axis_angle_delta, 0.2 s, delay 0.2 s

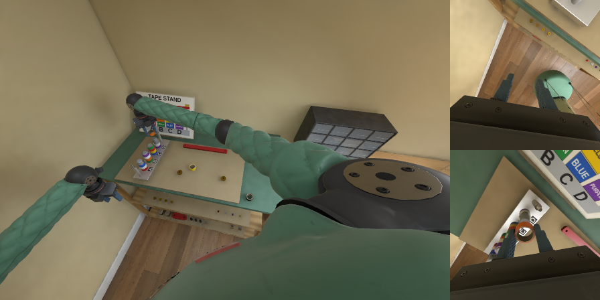R 943 19 980, 0 0 -100, 20 -98 0, 37. L 642 285 912, 0 0 -100, -41 -91 0, 46. Base. Camera 133 -34 1618, 56 -32 -77, -50 -87 1

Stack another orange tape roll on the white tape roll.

right position: -0.1 0.0 -3.2; gripper: 2.9
left position: 0.0 0.0 0.0
base: 0.0 0.0 0.0
